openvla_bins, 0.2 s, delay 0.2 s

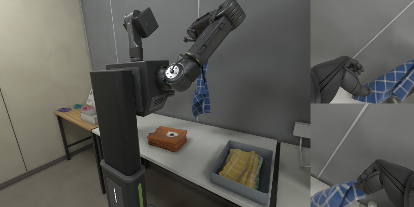R 324 -305 987, 19 91 36, 72 -38 58, 0, tips 14 28 105, 18 40 105, 4 41 107, -10 38 102, -23 40 91. L 130 -91 1174, 78 11 -62, -62 23 -75, 42, tips 13 -12 105, 17 -66 105, 3 -67 105, -11 -67 102, -23 -69 92. Base. Camera 547, -6 -97 -25

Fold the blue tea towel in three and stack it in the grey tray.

128 128 128 128 128 128 0 128 128 128 128 128 128 128 128 128 128 128 128 128 128 128 128 128 128 128 128 128 133 128 128 128 128 128 128 128 128 128 128 128 128 128 128 128 128 128 128
